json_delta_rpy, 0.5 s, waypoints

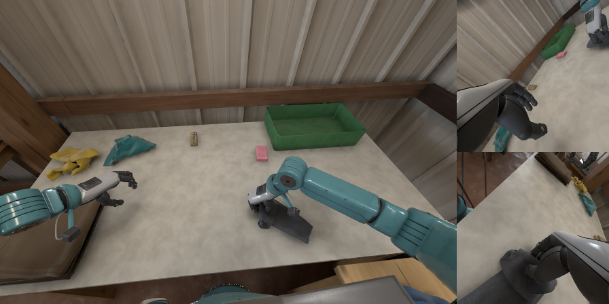R 369 -171 35, -10 -28 -95, 34 89 -30, 4, tips 17 40 123, 22 59 125, 3 59 125. L 435 264 143, 21 -15 -97, -79 56 -26, 41, tips 15 -19 125, 21 -74 125, 4 -74 125. Base. Head -8 48. Camera 123 -11 634, 66 -9 -74, -14 -99 0

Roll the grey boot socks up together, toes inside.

{"right": {"position": {"x": -4.3, "y": -11.0, "z": 15.9}, "rotation": {"roll": 16.2, "pitch": -6.1, "yaw": -1.9}, "grip": 0.00, "thumb": {"thumb_x": 2.8, "thumb_y": 30.8, "thumb_z": -16.1}, "index": {"index_x": -2.5, "index_y": -23.7, "index_z": -11.2}, "middle": {"middle_x": 1.2, "middle_y": -12.7, "middle_z": -6.2}}, "left": {"position": {"x": -0.1, "y": 0.2, "z": 0.1}, "thumb": {"thumb_x": 0.0, "thumb_y": -0.1, "thumb_z": 0.0}, "index": {"index_x": 0.2, "index_y": 0.2, "index_z": 0.1}, "middle": {"middle_x": 0.0, "middle_y": 0.1, "middle_z": 0.0}}, "head": {"pan": -0.1, "tilt": 0.0}}
